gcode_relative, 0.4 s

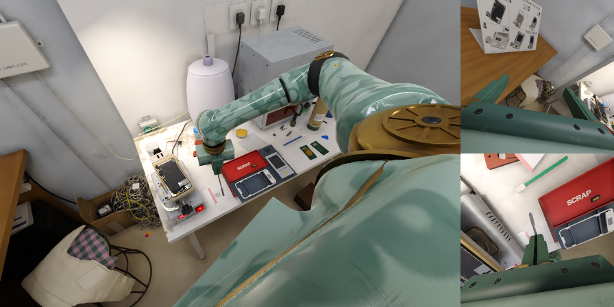R 399 -297 91, -2 1 -100, -52 -85 1, 3. L 239 457 247, 91 -6 -41, 10 -93 36, 110. Base. Head -46 51. Camera 105 -55 657, 43 -45 -78, -72 -69 0

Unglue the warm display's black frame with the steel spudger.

T1 G91 G1 X-0.7 Y-0.1 Z-60.1 A-0.3 B-0.4 C9.1 S0.1
